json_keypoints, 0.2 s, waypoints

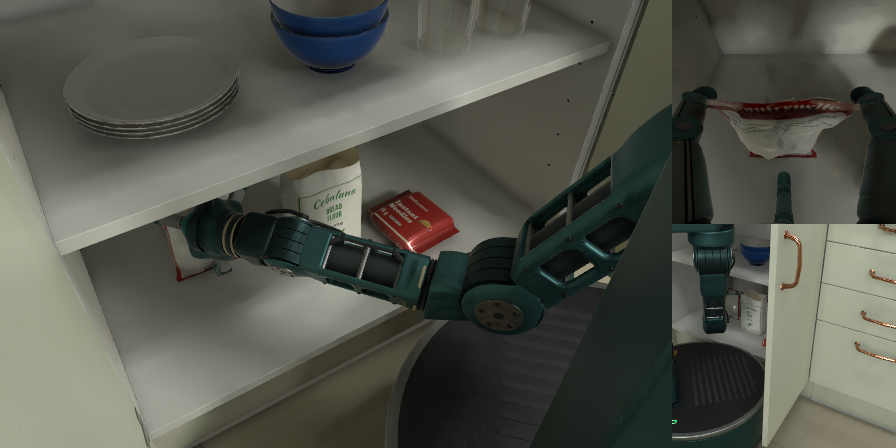R 223 610 103, 59 58 -56, 41 -81 -41, 148, tips 0 -86 151, 74 43 151, -69 40 153. Camera -367 229 739, 69 19 -69, 25 -97 -2
{"arm": {"points": [152.0, 540.5, 169.9, 188.6, 678.6, 137.5, 257.3, 542.1, 68.2], "thumb": [0.0, -86.2, 151.0], "index": [74.2, 42.9, 151.0], "middle": [-69.1, 39.9, 152.5]}}

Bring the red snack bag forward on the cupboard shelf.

{"arm": {"points": [152.1, 540.7, 170.1, 188.6, 678.8, 137.6, 257.3, 542.3, 68.3], "thumb": [0.0, -89.2, 150.0], "index": [70.2, 40.9, 153.0], "middle": [-65.1, 36.9, 153.5]}}
